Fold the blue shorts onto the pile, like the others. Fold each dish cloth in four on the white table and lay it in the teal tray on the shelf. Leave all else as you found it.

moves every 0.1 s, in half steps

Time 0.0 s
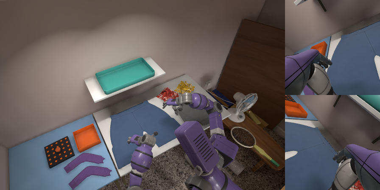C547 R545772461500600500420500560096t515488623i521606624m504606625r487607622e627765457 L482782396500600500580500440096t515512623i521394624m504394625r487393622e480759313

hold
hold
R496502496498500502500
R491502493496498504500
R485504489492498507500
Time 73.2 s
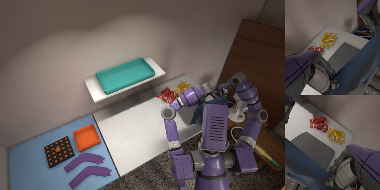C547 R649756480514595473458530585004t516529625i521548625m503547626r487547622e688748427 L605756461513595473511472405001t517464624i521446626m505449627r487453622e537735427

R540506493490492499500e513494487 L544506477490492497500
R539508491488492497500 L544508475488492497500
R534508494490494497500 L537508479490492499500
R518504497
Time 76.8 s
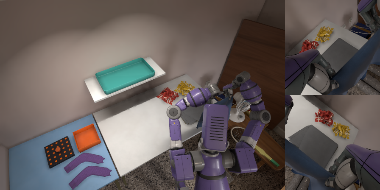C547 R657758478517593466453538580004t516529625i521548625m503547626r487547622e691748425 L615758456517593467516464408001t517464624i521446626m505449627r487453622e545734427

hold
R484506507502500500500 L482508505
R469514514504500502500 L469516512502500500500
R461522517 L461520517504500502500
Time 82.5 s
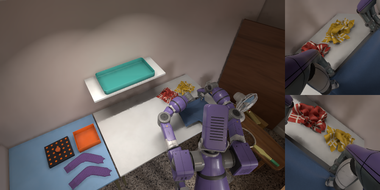C547 R626813527507599486450515585004t516530625i521549625m503548626r487547622e659772444 L584813505507599487519486403001t517464624i521446626m504449627r487452622e530766435

R495502510502500502500 L493502509502500502500
hold
R500502502502500500500
hold
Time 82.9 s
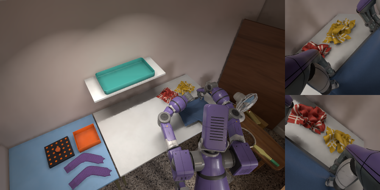C547 R626814528506599487450514586004t516530625i521549625m503548626r487547622e658772444 L584814506506599487519486403001t517464624i521446626m504449627r487452622e530766435

hold
R500500502t504542481i497477488m502488493r500501500 L498500502t503464482i498525487
Rt502530489i499490495m501500497r499510502 Lt501477491i499512494m500504496r499491501
Rt500501499i500517502m500522501r498525502 Lt499507500i500487500m499479501r499476502
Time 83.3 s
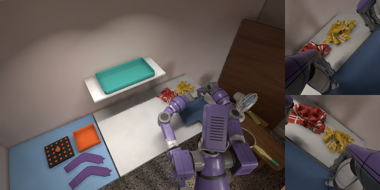C547 R626814528507599488450514586005t516531625i522550626m504551626r487552623e658772444 L584814506506599487519486403003t517463623i521445626m504447627r487448623e531766435

Rt499479500i500533501m500536500r499533501 Lt498528501i500471500m500471499r500468500
Rt499472500i499532500m500531500r500529499 Lt498533501i500474499m500469498r500470499
Rt499474499i499523498m501517498r502516498 Lt499527500i500476498m500482497r501483498
Rt500490499i499511498m500508498r502508498 Lt500510499i500490498m500491498r501491499
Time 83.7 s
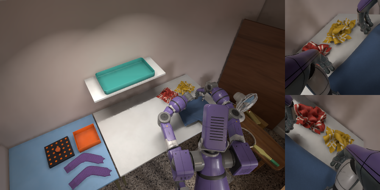C547 R626814528507599488450514586063t515506624i521584626m504584626r487584622e658772444 L583814506506599487519486403064t515494624i521415625m504415625r487415622e530766435

Ri500504499m500503499 Lt500501500i500496500m500497500
Rt500502500
Rr500501500
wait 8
R498500498 L500500498
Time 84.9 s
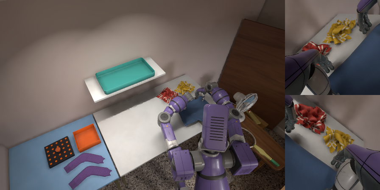C547 R626814528506599488450514586065t515507624i521587625m504586625r488587621e658772444 L583814506506599487519486403065t515493625i521413626m504413625r488413622e530766435

hold
hold
hold
R497490510508500503500 L495490510508500503500
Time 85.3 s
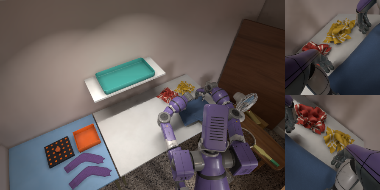C547 R625814528506599488450514586065t515507624i521587625m504586625r488587621e658772444 L583814506506599487519486403065t515493625i521413626m504413626r488413622e530766435

R491478519515500509500 L489478519517500507500
R491466519515500509500 L489466519517500507500e496478496
R493462513510500505500 L493462513510500505500e502476498
R494456506508500503500 L496456506506500504500e504474498
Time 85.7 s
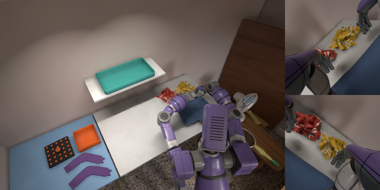C547 R624807531502600497450504586065t515507624i521587625m504586625r488587621e660771444 L581807510502600497519497402065t515493625i521413626m504413626r488413622e530762435

R498454502506500504500 L500456502506500504500e504476498
R502454498504500502500 L502456498
R504458496504500502500 L504456494504500502500
R505460490504500502500 L505460490504500502500
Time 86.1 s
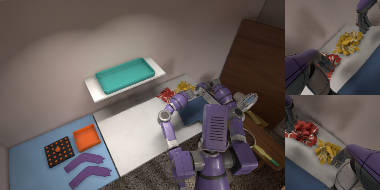C547 R624798531500600501450499586065t515507624i521587625m504586625r488587621e661767443 L581798509500600500519500402065t515493625i521413626m504413626r488413622e530758434

R509462483504500502500e533486490 L507460485504500502500
R510462477e537482487 L511462479502500502500
R514462473502500502500 L514462473502500502500
R516466469502500502500 L516466469502500502500
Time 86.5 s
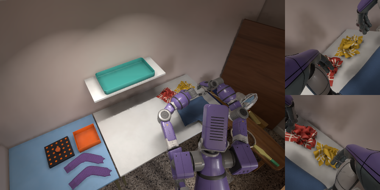C547 R625791528499600503450497586065t515507624i521587625m504586625r488587621e669764441 L583791506499600503519503402065t515493625i521413626m504413626r488413622e530753433

R518468469502500502500 L516468469504500502500
R511480479502500502500 L511480479
hold
hold
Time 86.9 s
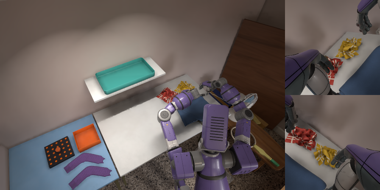C547 R628785522498600505450494586065t515507624i521587625m504586625r488587621e675764438 L586785501498600505519505402065t515493625i521413626m504413626r488413622e529751432

L500502500
B501501500
B508504500
B521510500
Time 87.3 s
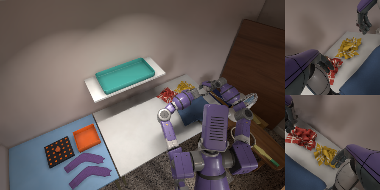C547 R628786523498600505450494586065t515507624i521587625m504586625r488587621e674764439 L586786501498600505519505402065t515493625i521413626m504413626r488413622e529751433

B536516500
B546521501
B551524501
R500500500 B549523501
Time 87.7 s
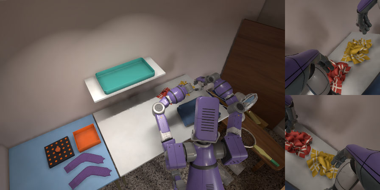C547 R619786538498600505450495586065t515507624i521587625m504586625r488587622e665764456 L577786516498600505519505402065t515493625i521413626m504413626r488413622e519751450

B541519500
B528513500
B513506500
hold
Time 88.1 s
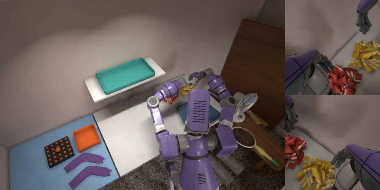C547 R610786553498600504450495586065t515507624i521587625m504586625r488587622e658764469 L568786532498600504519505402065t515493625i521413626m504413626r488413622e512751462

hold
hold
hold
hold
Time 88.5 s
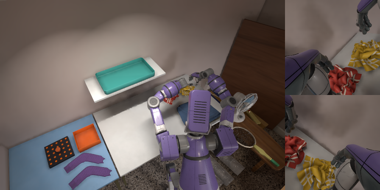C547 R611786552498600505450495586065t515507624i521587625m504586625r488587622e658764468 L569786530498600505519505402065t515493625i521413626m504413626r488413622e512751461

hold
hold
R488512499500496500500t500506500i500494500m500495500r500495500 L494520494500490500500t500495500i500504500m500505500r500504500
R476524498498490498500t500512500i500489500m500489500r500489500 L487538487498482498500t500490500i500510500m500511500r500510500
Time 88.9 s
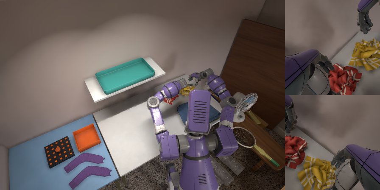C547 R609787552498600505448495585059t515510624i521584625m504584625r488585622e658764468 L568788530498600505524505403061t515491625i521415626m504416626r488415622e512751462

R470530496496488498500t500513500i500487500m500488500r500488500 L483548485498478498500t500488500i500511500m500512500r500511500
R470526496498488498500t500511500i500488500m500488500r500488500 L481548485498476498500t500489500i500512500m500512500r500512499
R470528496498490498500t500503500i500498500m500499500r500495500 L483548485498476498500t500491500i500505500m500506500r500506499
R470528496498490498500t501515497i500492499m500496499r500496500 L483548483496478498500t500497500i500505500m500504500r500505500
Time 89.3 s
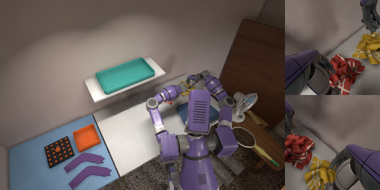C547 R603793551499600502441498581037t515521624i521573625m504573625r488572622e654767470 L564798526499600503540503408035t515478625i521427626m504428626r488427621e510756462

R470528496498488500500t500501500i500498500m500498500 L483548483496478498500t500497500i500503500e496514502
R472528496498488500500t500504500i500497500m500498500 L485546485498478498500t500494499i500506499m500504499
R472528496498490498500t501515496i499490498m500493499 L485546485498478500500t500498500i500501500m500501500
R472526496498490498500t500502500i500498500m500499500 L485544485498480500500
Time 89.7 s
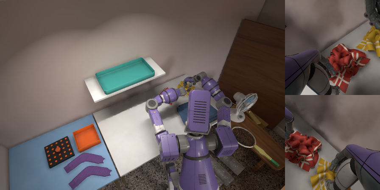C547 R597799550500600501435499576018t516533622i521564624m504568624r488571622e651769471 L561808523499600501554501416028t515475624i521431625m504431625r488429622e509760463

R482518497t500495501i500503500 L489528491498486498500t500502500
hold
Ri500504501
hold
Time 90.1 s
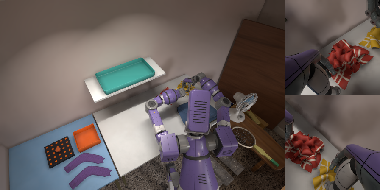C547 R595801550500600500433500575031t515524624i521570625m504570625r488571622e650771472 L560811522500600500557500418031t515476624i521430626m504430626r488429622e508762463

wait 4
R502500500
hold
hold
hold
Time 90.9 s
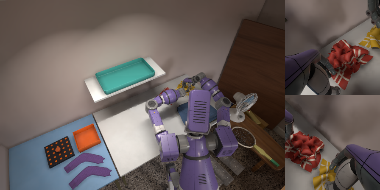C547 R596801550500600500433500575031t515524624i521570626m504570625r488571622e650771472 L560811522500600500557500418031t515476624i521430626m504430626r488429622e509762463

L500514504502500502500
L498530506504500504500
L501538508504500504500
L500536506504500502500
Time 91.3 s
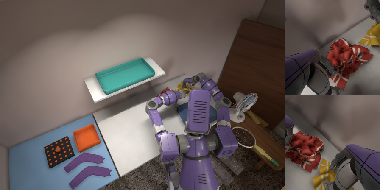C547 R595801550500600500433500575031t515524624i521570626m504570625r488571622e650771472 L560815523498600502557502418031t515476624i521430626m504430626r488429622e509764463

L500534504504500502500
L500536502502500502500e506512504
L500536502502500502500
L500534500
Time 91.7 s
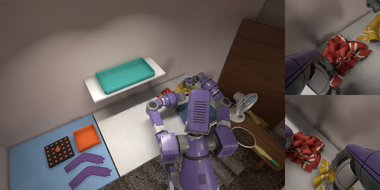C547 R595801550500600500433500575031t515524624i521570626m504570625r488571622e650771472 L560822524497600504557505418031t515476624i521430626m504430626r488429622e510768464

L500520498
L500508500
hold
hold
Lt500498501i500504500m500503500r500503500
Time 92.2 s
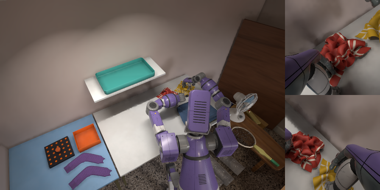C547 R596801550500600500433500575031t515524624i521570626m504570625r488571622e650771472 L560825524497600504557505418031t515476624i521430626m504430626r488429622e510769464

Lt500496501i500506500m500505500r500506500
Li500506500m500506500
Lt501494500i500506500m500506500r500506500
Lt501493500i500506500m500506500r500506500
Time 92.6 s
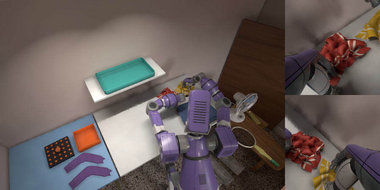C547 R596801550500600500433500575031t515524624i521570626m504570625r488571622e650771472 L560825524497600504557505418023t514474625i521437626m504436626r488436622e510769464

Lt501492499i500506500m500506500r500506500
Lt501491499i500506500m500506500r500506500
Lt500491499i500506500m500506500r500506500
Lt500493499i500507499m500506499r500506500
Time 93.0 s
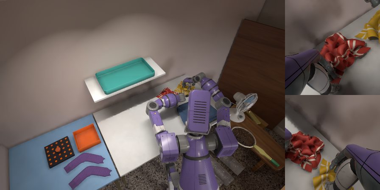C547 R596801550500600500433500575031t515524624i521570626m504570625r488571622e650771472 L560825524497600504557505418010t515468625i521444626m504444626r488443622e510769464

Lt500493499i500507499m500506499r500506500
Lt500493500i500506499m500506500r500506499
Li500504499r500506499
Lt500494500i500504499m500504500
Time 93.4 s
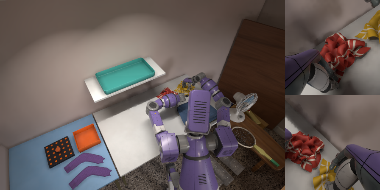C547 R596801550500600500433500575031t515524624i521570626m504570625r488571622e650771472 L560825524497600504557505418000t515464625i521451625m504450625r488449622e510769464

Lt500491499
Lt500491499
Lt500490499m500501500
Lt502482493i499508497m500505498
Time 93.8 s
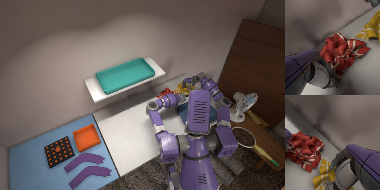C547 R596801550500600500433499575031t515524624i521570626m504570625r488571622e650771472 L560825524497600504557505418000t515461626i522451625m504452626r488453621e510769464

Lt504467485i497517492m501509495
Lt506456476i496524487m502512493
L498504500
Lt506462479
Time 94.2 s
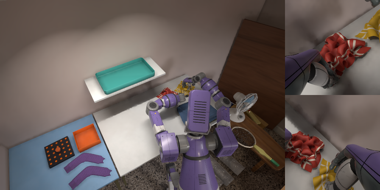C547 R595801550500600500433500575031t515524624i521570626m504570625r488571622e650771472 L560825524497600504557505418000t513451623i522451625m503455624r488453621e510769464

hold
hold
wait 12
L498494498
L494486496
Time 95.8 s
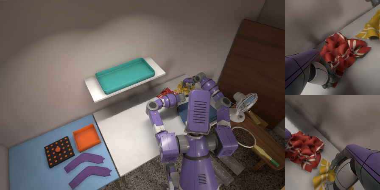C547 R596801550500600500433500575031t515524624i521570626m504570625r488571622e650771472 L559824524497600504557505418000t513450623i522451625m503455624r488453621e510769464

L494480496
L494480494
L494480494
L494480496
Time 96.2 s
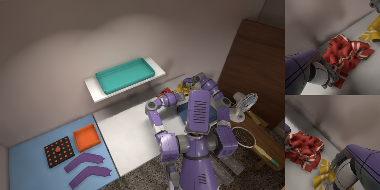C547 R596801550500600500433500575031t515524624i521570626m504570625r488571622e650771472 L558821523497600504557505418000t513450623i522451625m503455624r488453621e508767463

L498488498t502507501i499499500m501495501r500496500
Lt501507501i500498501
L500500500t500507500m500495501
Lt499504500
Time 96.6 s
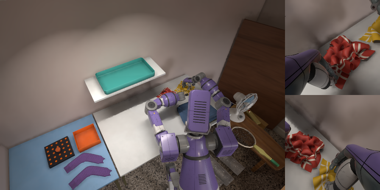C547 R596801550500600500433500575031t515524624i521570626m504570625r488571622e650771472 L558819523497600504557505418000t515454623i523447627m504454624r488449621e507766463

Lt499502499i500503499
hold
hold
Lt499507501i500498500m499491502r499495501
Lt499517502i501489501m498483503r500491500
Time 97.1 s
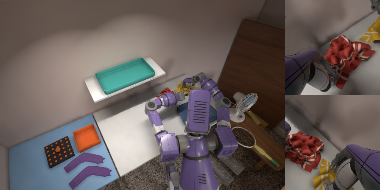C547 R595801550500600500433500575031t515524624i521570626m504570625r488571622e650771472 L558819523497600504557505418000t514456622i523447626m503449625r487446622e507766463

Lt499523501i500483500m499479502r500482501
Lt500519501i499484500m500486500r500485500
Li499490499m501490499
Lt501504501i499496500r500496500
